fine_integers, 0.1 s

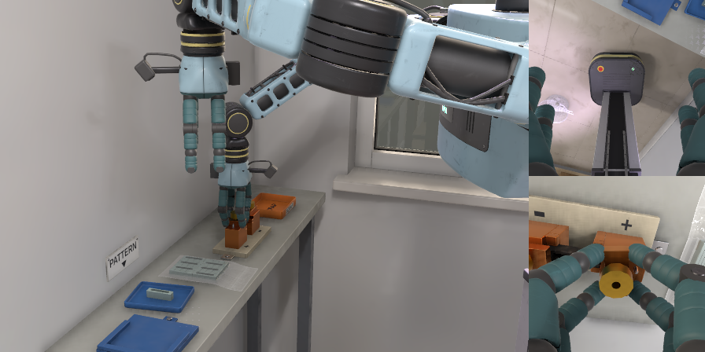R 426 -471 72, -1 0 -100, 25 97 0, 16, tips 19 -16 130, 19 16 131, -19 16 130, -19 -16 130. L 485 1 359, 0 0 -100, 0 -100 0, 112, tips 19 66 131, 19 -66 131, -19 -66 131, -19 66 131. Base. Camera 478 938 618, -8 -95 -30, -100 8 1
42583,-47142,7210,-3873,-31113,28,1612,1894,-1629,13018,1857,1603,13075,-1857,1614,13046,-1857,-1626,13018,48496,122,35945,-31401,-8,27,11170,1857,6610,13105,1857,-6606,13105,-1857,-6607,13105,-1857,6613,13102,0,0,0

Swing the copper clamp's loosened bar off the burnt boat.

42590,-47140,7196,-3858,-31126,29,2428,1894,-2129,13018,1857,2103,13075,-1857,2114,13046,-1857,-2126,13018,48486,131,35949,-31410,-7,32,11170,1857,6610,13105,1857,-6606,13105,-1857,-6607,13105,-1857,6613,13102,-7,14,-2
